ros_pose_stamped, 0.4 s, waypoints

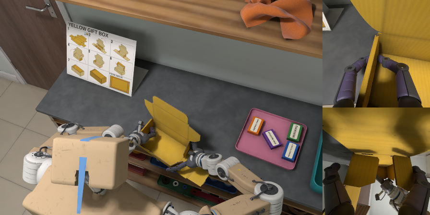R 403 -75 29, 23 78 -58, -97 22 -7, 126, tips 0 -91 136, 0 91 136. L 471 104 32, 79 -2 -61, -2 -100 0, 6, tips 0 9 144, 0 -14 146. Base. Camera -177 -414 1397, 47 31 -83, 40 -91 -11
right_pose: {position: {x: 0.4029, y: -0.0751, z: 0.0290}, orientation: {x: -0.567, y: 0.685, z: 0.258, w: 0.378}}
right_gripper: {position: 0.1261}
right_thumb: {thumb_x: 0.0000, thumb_y: -0.0909, thumb_z: 0.1355}
right_index: {index_x: 0.0000, index_y: 0.0906, index_z: 0.1359}
left_pose: {position: {x: 0.4709, y: 0.1040, z: 0.0319}, orientation: {x: 0.897, y: -0.011, z: 0.441, w: 0.005}}
left_gripper: {position: 0.0059}
left_thumb: {thumb_x: 0.0000, thumb_y: 0.0088, thumb_z: 0.1442}
left_index: {index_x: 0.0000, index_y: -0.0137, index_z: 0.1461}
base: {forward: 0.0000, left: 0.0000, turn_left: 0.000}

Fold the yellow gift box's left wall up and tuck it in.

right_pose: {position: {x: 0.4275, y: -0.0834, z: 0.0294}, orientation: {x: -0.605, y: 0.658, z: 0.294, w: 0.340}}
right_thumb: {thumb_x: 0.0000, thumb_y: -0.0917, thumb_z: 0.1352}
right_index: {index_x: 0.0000, index_y: 0.0907, index_z: 0.1358}
left_pose: {position: {x: 0.4700, y: 0.1041, z: 0.0290}, orientation: {x: 0.906, y: -0.012, z: 0.423, w: 0.003}}
left_gripper: {position: 0.0000}
left_thumb: {thumb_x: 0.0000, thumb_y: 0.0047, thumb_z: 0.1422}
left_index: {index_x: 0.0000, index_y: -0.0064, index_z: 0.1439}
base: {forward: -0.0002, left: -0.0001, turn_left: 0.000}
